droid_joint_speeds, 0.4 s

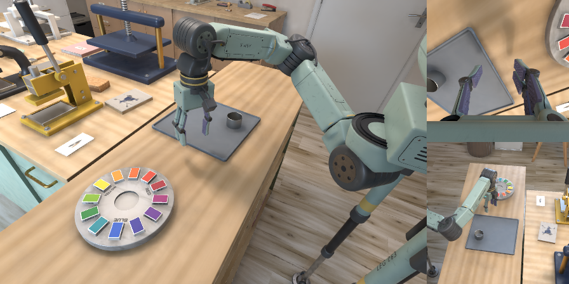R joints 47 111 -69 107 -63 102 -82, 641 91 76, 1 1 -100, 52 86 1, 63. Torso joints 569. Base. Camera 382 518 466, 32 -69 -64, -89 -46 5

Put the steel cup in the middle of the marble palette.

[0.62, -0.10, 0.17, 0.24, 0.04, 0.08, -0.35, 0.48, -0.001, 0.000, 0.000, 0.000]
